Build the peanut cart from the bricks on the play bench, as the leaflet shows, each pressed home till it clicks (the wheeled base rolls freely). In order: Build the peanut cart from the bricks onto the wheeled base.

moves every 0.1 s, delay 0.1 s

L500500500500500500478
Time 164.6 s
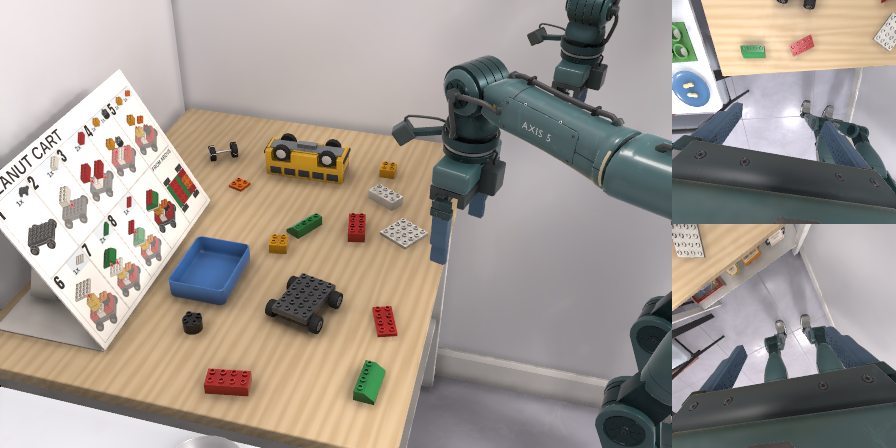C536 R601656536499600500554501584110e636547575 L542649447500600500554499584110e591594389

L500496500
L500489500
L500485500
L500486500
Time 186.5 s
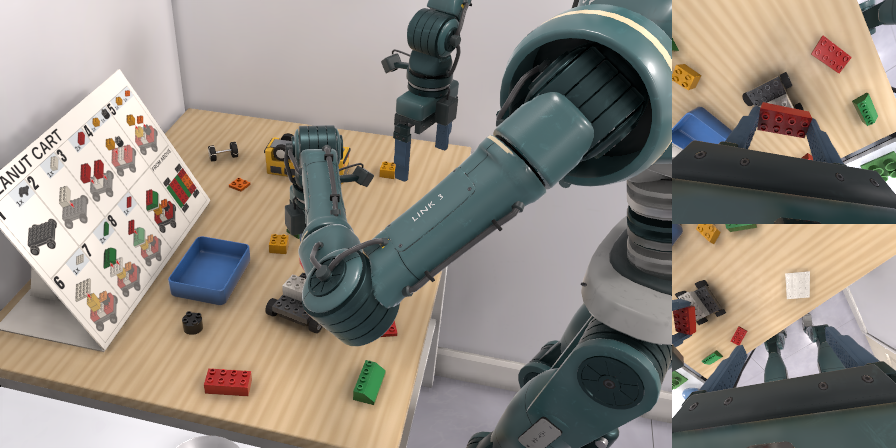C536 R535656506499600500562500579110e574547542 L494684472499600500537500407063e505632398

hold
hold
hold
hold
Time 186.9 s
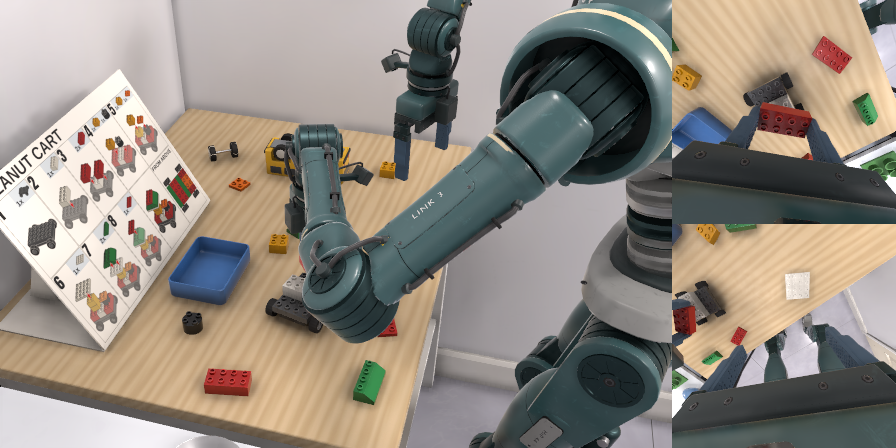C536 R536656507499600500562501579110e574547542 L494684473499600499537500407063e505632399

hold
L498500499500496500500
L496499497500491500500
L494499495500486500500
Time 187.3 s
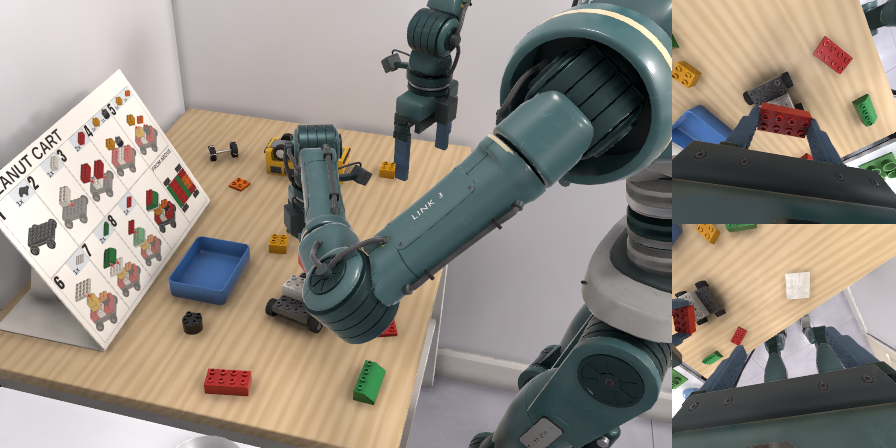C536 R536656507499600500562501579110e574547542 L494684473499600499541500409063e505632399

L492499494500482500500
L491499494500481500500
L491499494500481500500
L492499493500481500500
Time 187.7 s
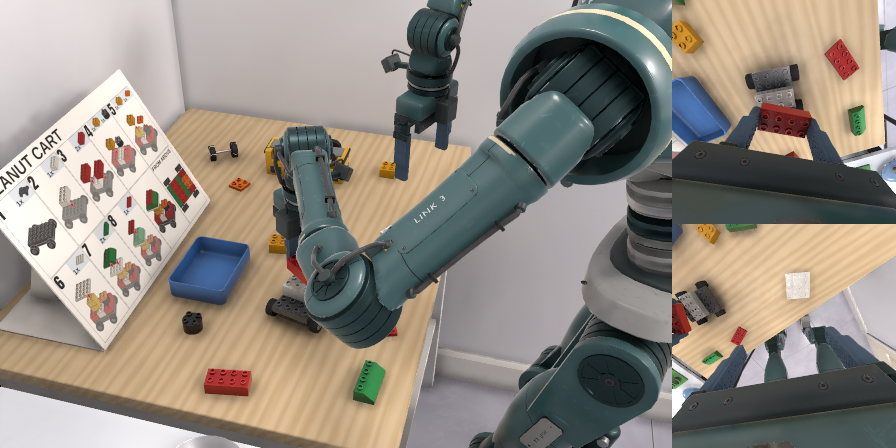C536 R536656507499600500562501579110e574547542 L490684470499600499563500422063e505632397

L492499493501481500500
L492499494501482500500
L492501495500483500500
L494507496500487500500
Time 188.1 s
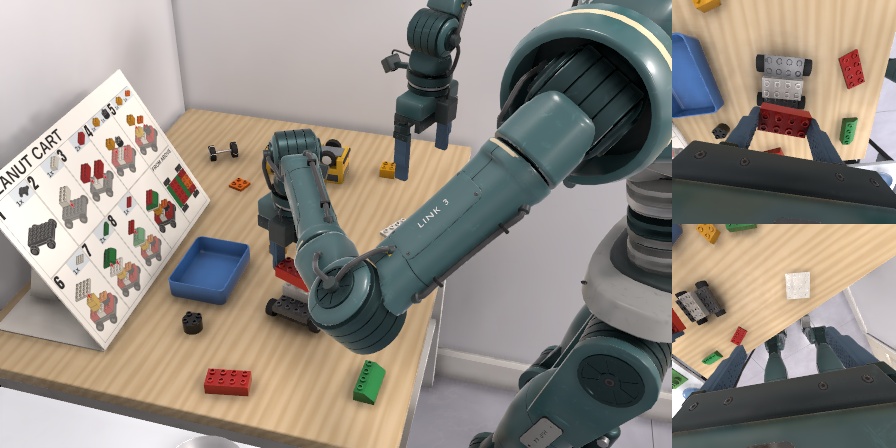C536 R536656507499600500562501579110e574547542 L487684468500600500582500442063e506632395

L496513498500492500500
L498514499500496500500
L500513499
L500508500
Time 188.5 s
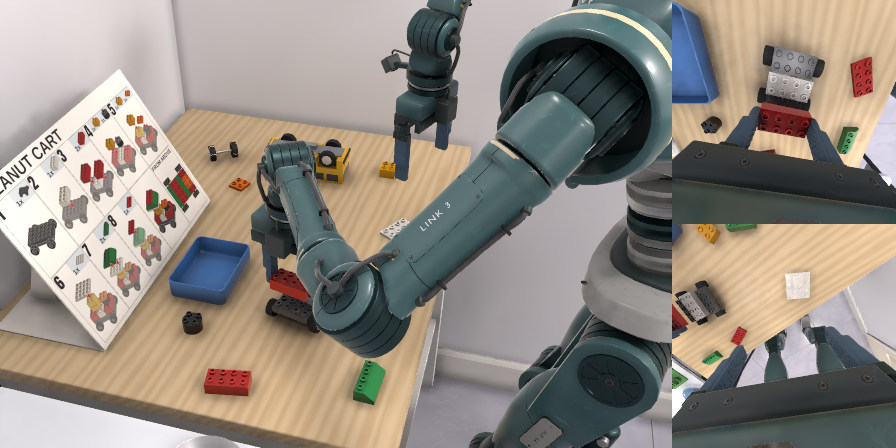C536 R536656507499600500562501579110e574547542 L485688467500600499587500452063e508634395

L500503500
L500500500
hold
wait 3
L500507501
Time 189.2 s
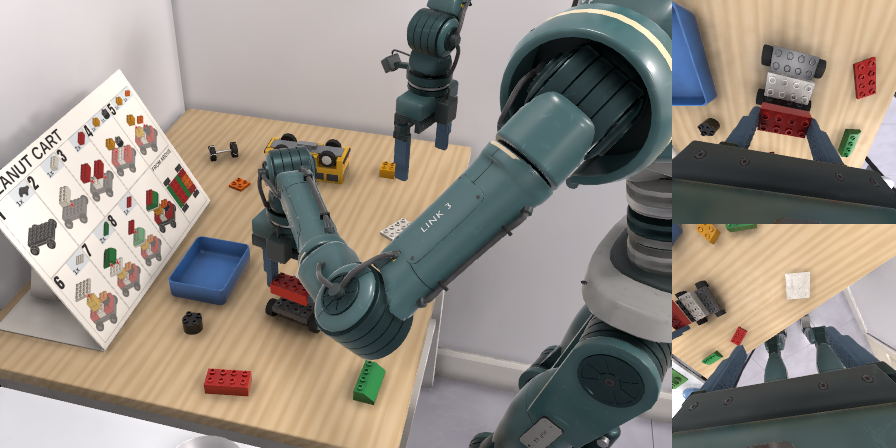C536 R536656507499600500562501579110e574547542 L486690467500600500587500451063e508634395

L500513502501500500500
L501515502
L501512502
L501508501
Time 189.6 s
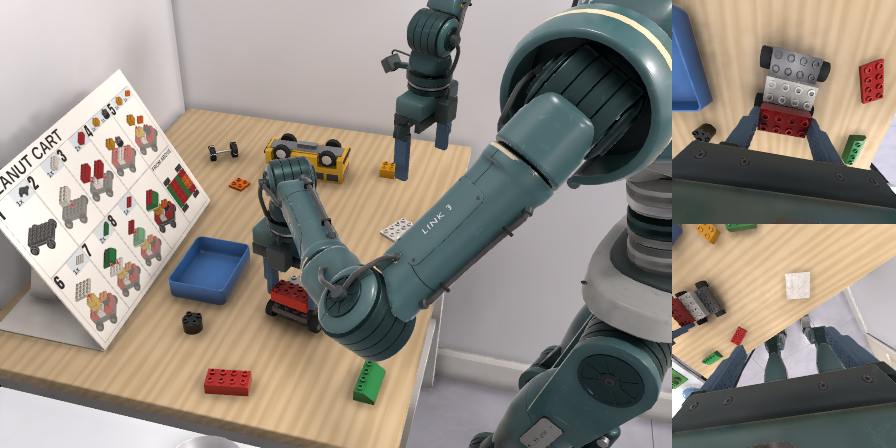C536 R536656507499600500562501579110e574547542 L486695467500600500587500451063e509635396

hold
L500500500
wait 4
L500501500500501500500
L500502501499501500500
